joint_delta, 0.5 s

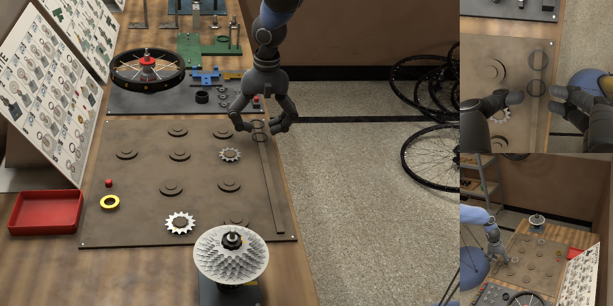R joints 21 123 -44 125 -57 15 -28, 367 -702 35, -1 1 -100, -76 65 1, 40, tips 0 -32 159, 15 30 160, -15 30 160. Torso joints 586. Base. Camera 1137 -88 728, -58 -53 -62, -70 71 4

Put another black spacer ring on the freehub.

R497493493500504486501499t500500500i500500500m500500500 B500500500
